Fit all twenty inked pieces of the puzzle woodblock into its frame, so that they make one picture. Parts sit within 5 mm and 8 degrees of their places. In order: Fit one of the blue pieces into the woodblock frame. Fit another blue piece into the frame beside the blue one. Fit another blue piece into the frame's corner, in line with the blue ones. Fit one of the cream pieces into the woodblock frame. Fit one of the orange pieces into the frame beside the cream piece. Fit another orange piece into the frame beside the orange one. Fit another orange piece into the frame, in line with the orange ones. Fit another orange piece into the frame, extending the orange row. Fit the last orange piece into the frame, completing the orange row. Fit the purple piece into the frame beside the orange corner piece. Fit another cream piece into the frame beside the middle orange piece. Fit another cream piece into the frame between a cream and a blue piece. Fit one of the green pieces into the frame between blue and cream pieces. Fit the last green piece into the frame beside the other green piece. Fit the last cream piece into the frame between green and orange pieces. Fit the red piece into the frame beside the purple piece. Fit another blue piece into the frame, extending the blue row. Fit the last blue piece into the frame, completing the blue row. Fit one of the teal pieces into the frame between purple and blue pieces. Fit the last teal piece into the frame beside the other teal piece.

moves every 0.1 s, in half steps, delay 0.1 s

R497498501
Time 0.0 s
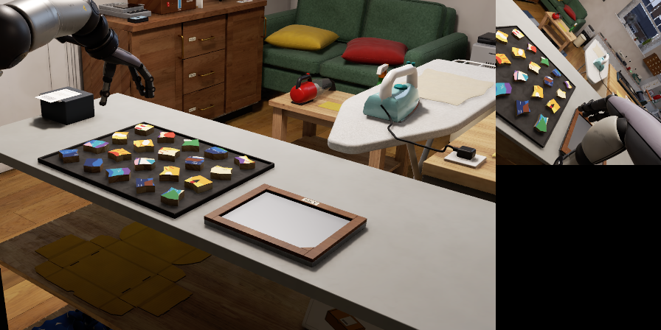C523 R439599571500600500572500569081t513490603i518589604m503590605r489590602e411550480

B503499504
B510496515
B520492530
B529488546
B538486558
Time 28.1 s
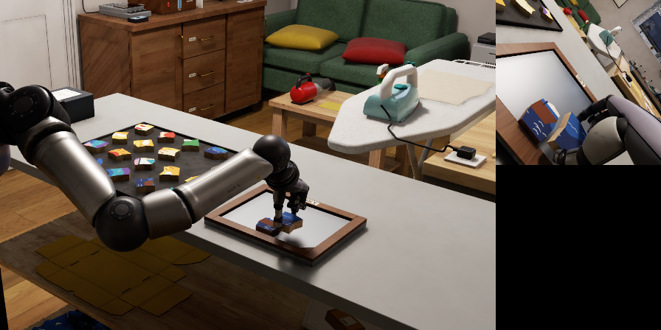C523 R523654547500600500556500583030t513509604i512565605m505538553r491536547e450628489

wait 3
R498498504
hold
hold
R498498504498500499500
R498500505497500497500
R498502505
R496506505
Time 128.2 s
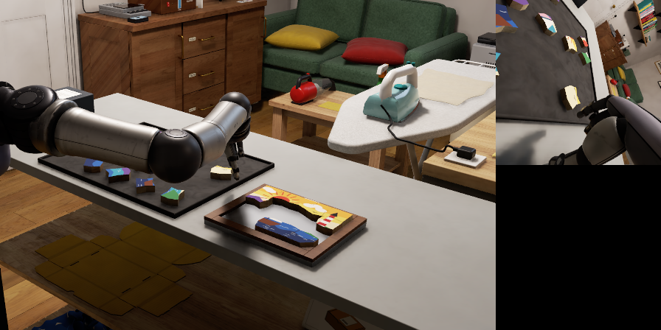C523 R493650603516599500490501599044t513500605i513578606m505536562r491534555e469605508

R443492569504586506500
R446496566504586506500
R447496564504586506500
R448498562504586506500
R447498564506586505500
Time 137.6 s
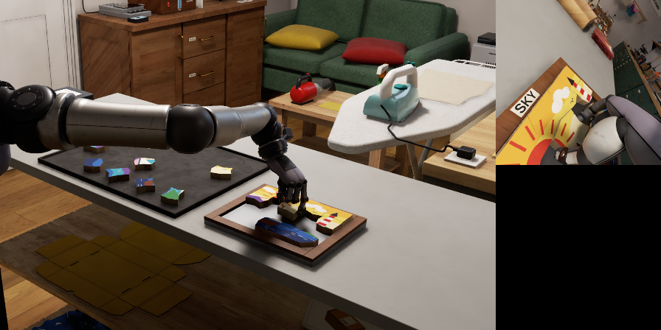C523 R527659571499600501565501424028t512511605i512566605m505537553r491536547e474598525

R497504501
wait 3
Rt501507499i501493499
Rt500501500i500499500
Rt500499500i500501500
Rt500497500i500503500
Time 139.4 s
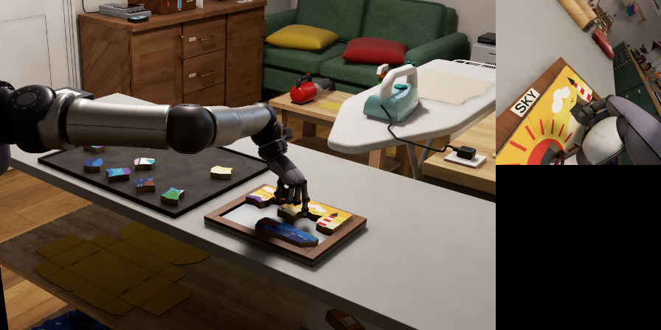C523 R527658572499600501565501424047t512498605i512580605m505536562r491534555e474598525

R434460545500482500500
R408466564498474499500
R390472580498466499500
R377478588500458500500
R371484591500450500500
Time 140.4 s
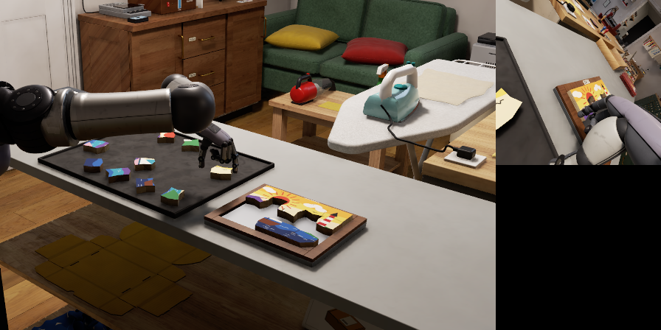C523 R483649603501600500596499472047t512498605i512580605m505536562r491534555e474593535

R369502592501444503500
R375506589502448501500e475474594
R384508582502454501500e473484589
R395510573500460500500
R405512565500466500500
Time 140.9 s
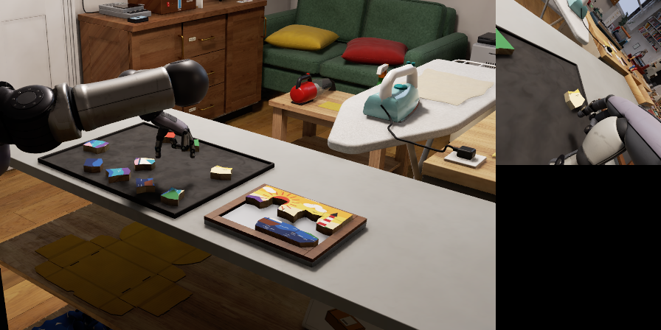C523 R457650622500600500599500510047t512498605i512580605m505536562r491534555e470586554

R417514557500474500500
R428514549502480501500
R441516539502484501500
R454518530502488501500
R469522519500492500500
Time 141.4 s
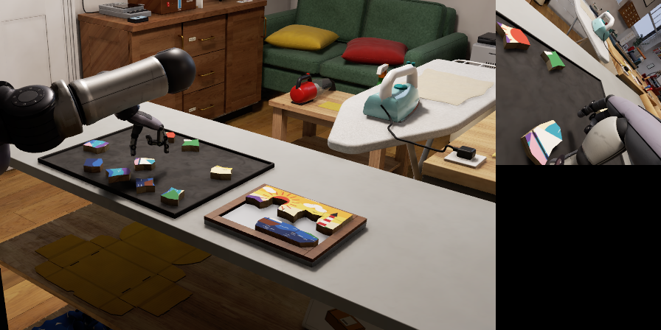C523 R441654633500600500596500527047t512498605i512580605m505536562r491534555e463585569

R483520510e493514516
R492512503500498500500
hold
hold
hold
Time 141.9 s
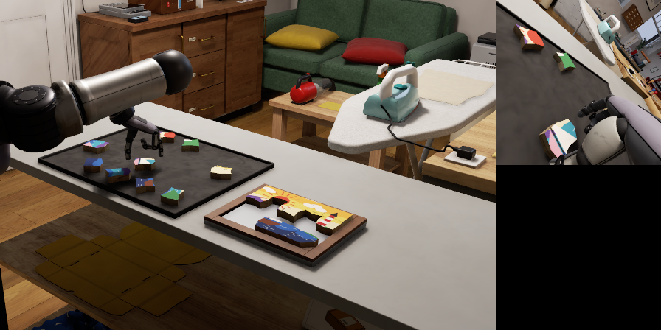C523 R439657635500600500595500530047t512498605i512580605m505536562r491534555e461586573

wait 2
R498510499t500505500i500495500
R498520499
R498526499i500495500
R497526501t500504500i500495500
Ri500495500
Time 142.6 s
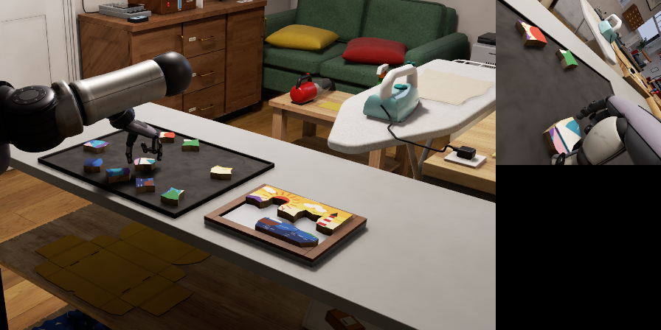C523 R439660635500600500595500530040t513503605i512574605m505536562r491534555e461588574

R498508499t500504500i500495500
Rt500503500i500495500
Rt500503500i500495500
Rt500499500i500499500
Rt501504500i501496500
Rt501509500i501492500m500500498r500501498
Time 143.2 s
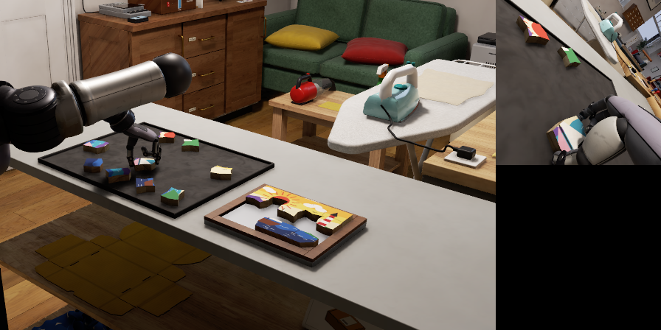C523 R439662635500600500595500530033t513507605i513568605m505536562r491534555e461588574

Rt500512499i501489499m500500497r500500497
hold
R497496501t500513499i501488498m500500497r500500498
R497482501r500500498
R501464498m500500497r500500498
R514446484500502500500r500500498
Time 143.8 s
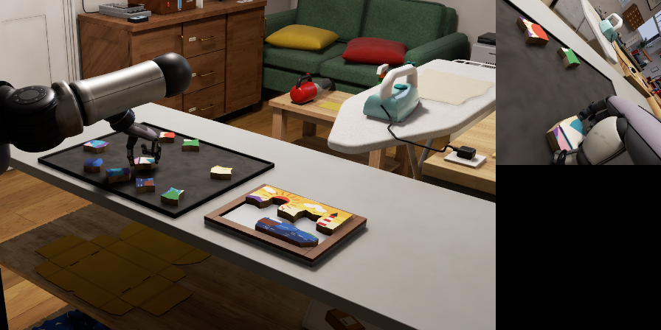C523 R439661635500600500595500530031t512508605i513567605m506536558r491534551e461588574

R534438467498508499500
R564444441496514500500m500500498r500501498e541488422
R589454419496518500500e551500396
R607466403496524500500e553514377
R615474394494528499500t501513499m500501498r500501499e545520369
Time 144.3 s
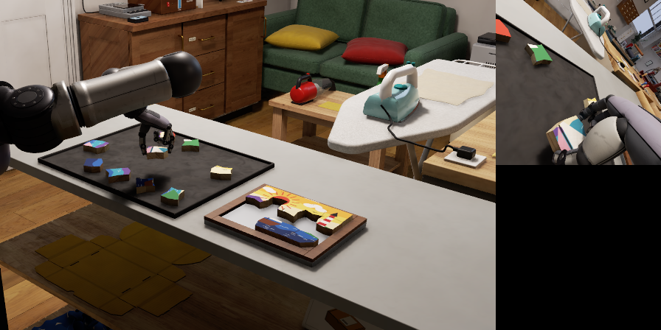C523 R450650625500600498597501522031t512508605i513567605m506536555r491535548e467585562

R619480391494532499500e536530367
R621486392493532501500e524544373
R621490392493534501500
R622494390491536500500
R622496390491536500500
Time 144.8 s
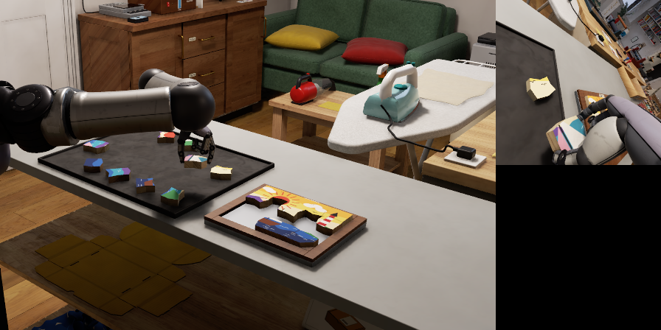C523 R476646602498600495600502500032t512508605i513567605m506537553r491536548e474592535

R621500392493536501500
R617502395493534501500
R612506401495530502500
R603508408495526502500
R594510417495522502500
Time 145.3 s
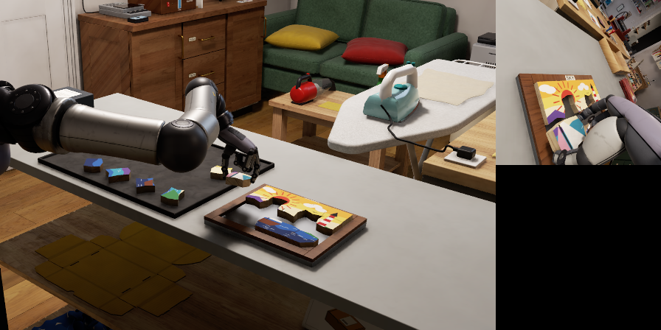C523 R501647579494599491597504475032t512508605i513567605m506537553r491536548e472603515

R580512429496518500500
R570514437496514500500
R556518448498510499500
R545520459498508499500
R530522472
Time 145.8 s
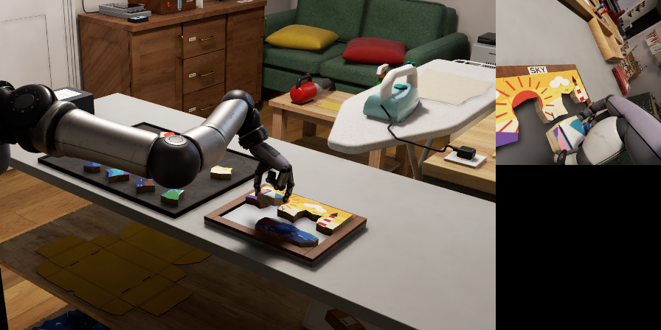C523 R517650565492599489593504464032t512508605i513567605m506537553r491536548e469608508

R518522484
R508516493500502500500
hold
hold
hold
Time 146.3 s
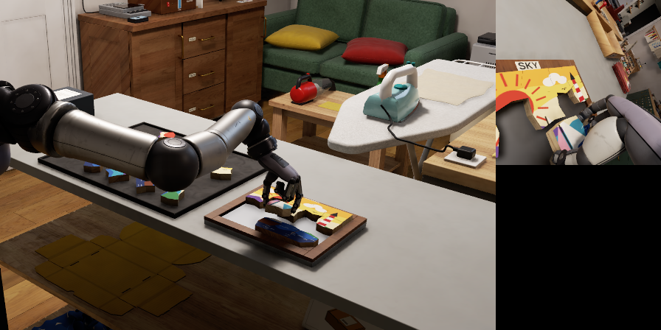C523 R520654562491599489592504462032t512508605i513567605m506537553r491536548e468608507

R499500502
R499504502500502500500
R499508502500504500500
R499510502
R499510502
R500508504
R503504508
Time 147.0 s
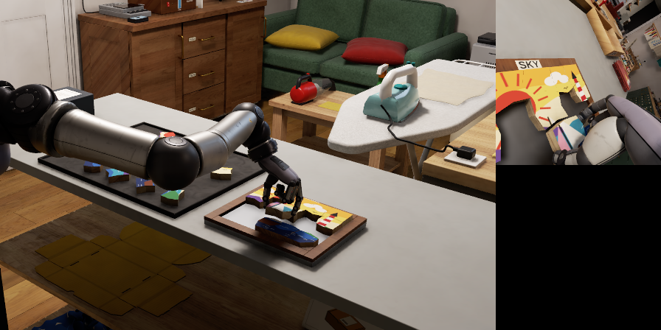C523 R521656562491599489592504460032t512508605i513567605m506537553r491536548e469608508

R502502505501500498500t502513499r500501499
R501502503503500497500
R496504498510500493500
R495504496514500489500
R494504493517502486500
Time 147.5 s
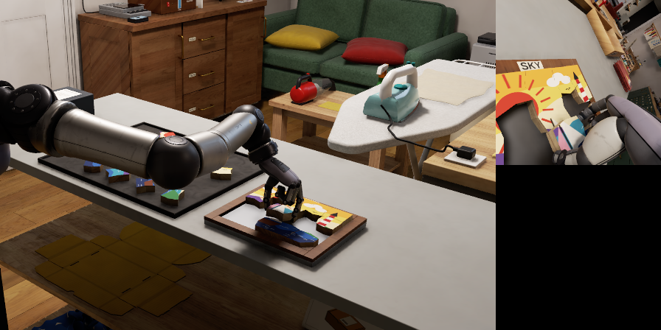C523 R521657563492599491592504460032t512508605i513567605m506537553r491537547e469608508

R496504494515502487500
R498508495510502492500
R499510497
R498512499
R497510501
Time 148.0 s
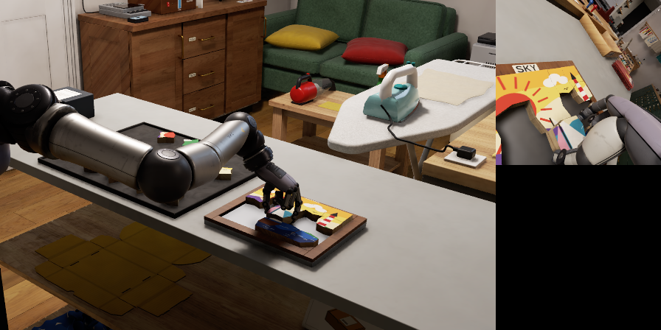C523 R521658562500600500591500460032t514508605i513567605m506537553r491537547e466612502

R497508501
R499506502
hold
hold
hold
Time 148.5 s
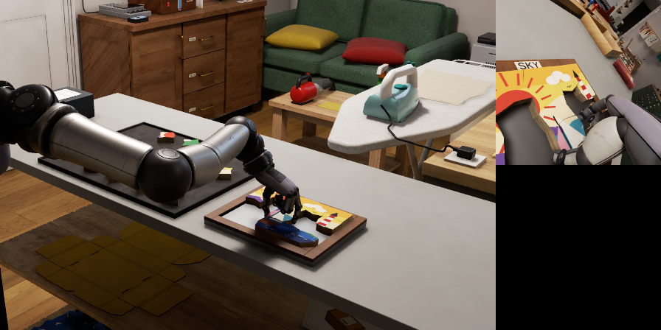C523 R521661562500600500591500460032t514508605i513567605m506537553r491537547e466612502

Rt500509499i500491499
Rt500503500i500497500
Rt500499500i500501500
Rt500498500i500502500
Rt500497500i500503500
Rt500496500i500504500
Rt500496500i501507500m500499504r500499504
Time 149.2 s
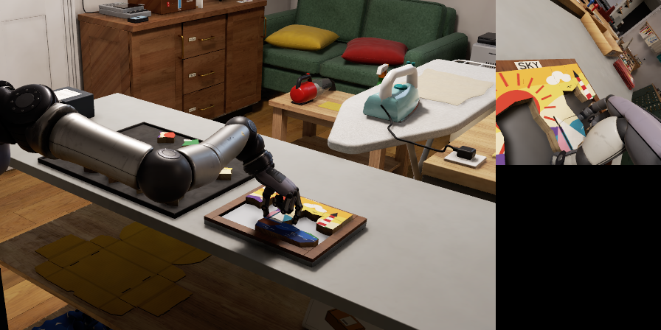C523 R521661562500600500591500460037t513505604i512570605m506537553r491537547e466612503

Rt499499500m500500505
Ri500503500m500500505r500499504
Rm500500505r500499504
R497496501m500500504r500499504
R497484501m500500503r500499504
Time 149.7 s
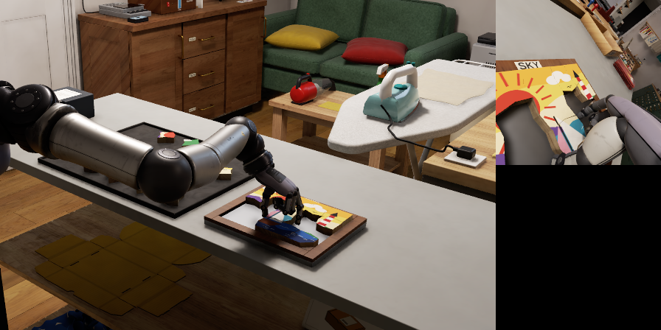C523 R521661562500600500591500460041t512503604i513576605m506537560r491535552e466612503

R495468506
R483458528500498500500m500500501
R469458554503496499500
R453464586503492499500
R442470610505490498500
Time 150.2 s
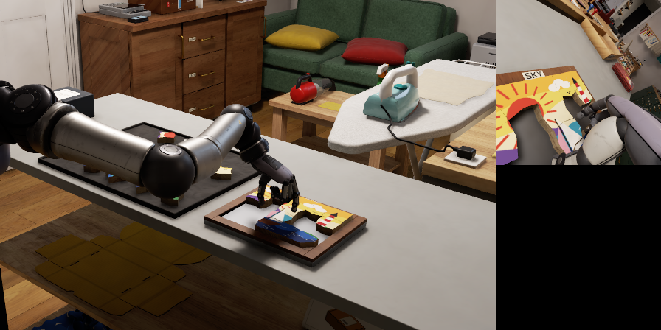C523 R518654567500600501592500461041t512503604i512576605m506537562r491534556e467610504

R434476628505488498500
R428480636506486496500
R425484642508484497500
R424488641508482497500
R424492641510482498500
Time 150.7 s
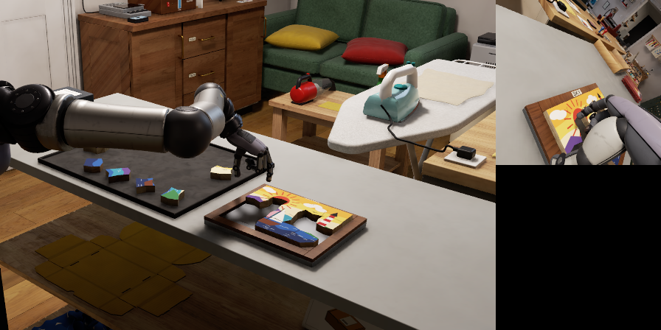C523 R504650595502600505595499470041t512503604i512576605m506537562r491534556e473599521

R424494641510482498500
R424496641509480500500
R424498641509480500500e476470623
R424500639511480500500
R425502637512482499500
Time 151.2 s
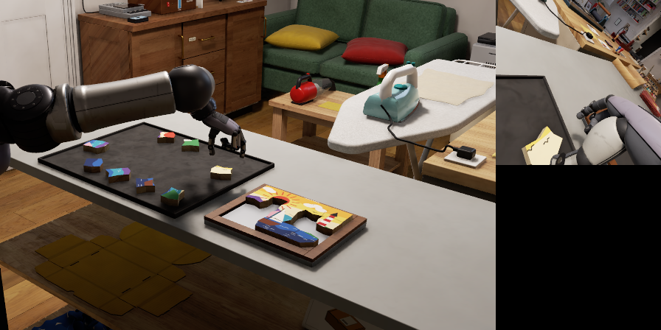C523 R489649625502599512599500483041t512503604i512576605m506537562r491534556e472587548

R427504634512482499500
R430506627509484500500
R438508615507486499500
R443510604506488501500e446518586
R451510590504490500500e449524574
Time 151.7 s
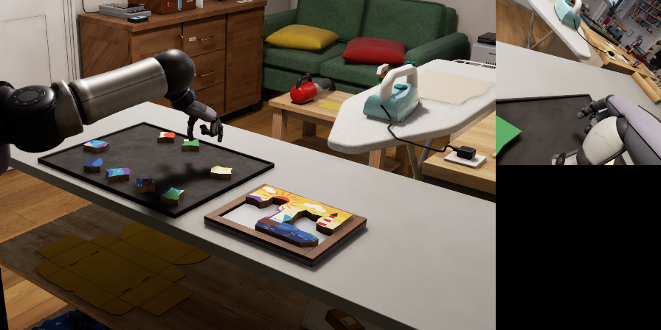C523 R475651652501598518600500495041t512503604i512576605m506537562r491534556e462586571

R456514579504492500500
R464514565
R470518552504496500500
R478520534503498499500
R487520520
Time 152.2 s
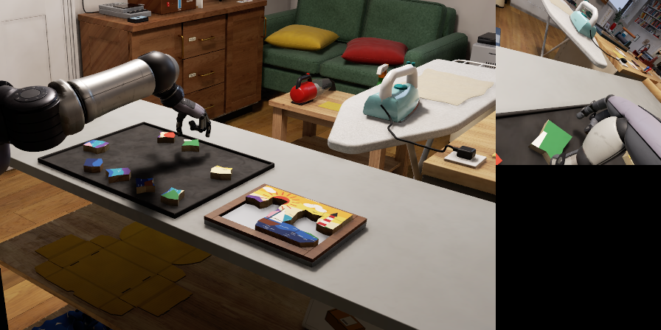C523 R467654668500598520600500500041t512503604i512576605m506537562r491534556e452590585

R492514507
hold
hold
hold
hold
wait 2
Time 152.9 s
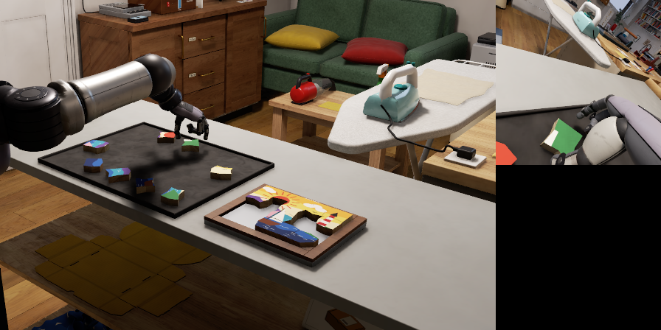C523 R466657670500598521600500500041t512503604i512576605m506537562r491534556e449592588

R499496497
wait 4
R496508498t500504500i500495500
R497518497
R497526497t500504500i500495500
R498524499t500504500i500495500
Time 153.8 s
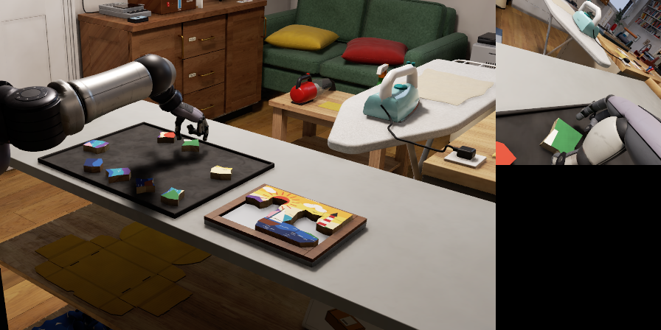C523 R466658669500598521600500500037t512505604i512572605m506537562r491534556e449593588

R498516499i500495500
Rt500503500i500495500
Rt500504500i500495500
Rt500504500i500495500
Rt500504500i500495500
